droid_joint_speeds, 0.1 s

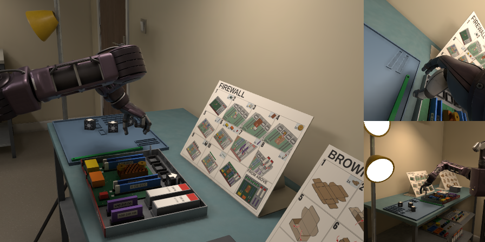R joints 114 50 -131 113 60 -79 118, 502 -271 86, 0 0 -100, 65 -76 0, 51, tips 12 7 105, 20 71 105, 5 71 105, -8 33 56, -18 33 50. Torso joints 644. Base. Camera -485 -886 554, 86 38 -34, 42 -91 4

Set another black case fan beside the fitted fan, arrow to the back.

[-0.06, -0.87, -0.06, -0.65, 0.49, 0.19, 0.20, 0.36, 0.000, 0.000, 0.000, 0.000, 0.000, 0.000, 0.000, 0.000, 0.000, 0.000, 0.000, 0.000, 0.000, 0.000, 0.000, 0.003, 0.000, 0.000, 0.00]
